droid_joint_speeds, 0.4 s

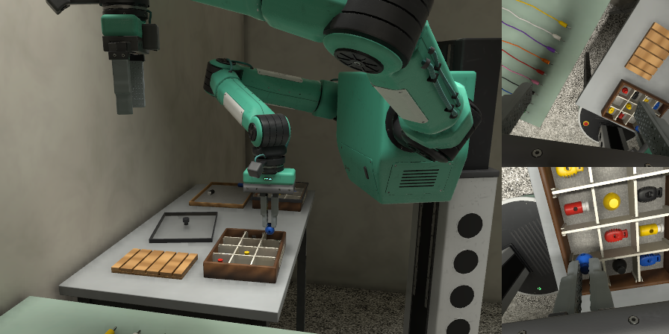R joints 103 1 -104 111 -82 73 34, 377 108 85, 0 -1 -100, 96 -28 0, 9. L joints 124 46 -103 79 111 -106 34, 622 344 374, 0 0 -100, 0 -100 0, 110. Torso joints 555. Camera 507 1000 419, -10 -97 -22, -99 10 -1

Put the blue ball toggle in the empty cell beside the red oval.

[-0.04, -0.05, -0.02, -0.05, -0.02, -0.01, 0.02, 1.00, 0.00, 0.00, 0.00, 0.00, 0.00, 0.00, 0.00, 0.00, 0.000]
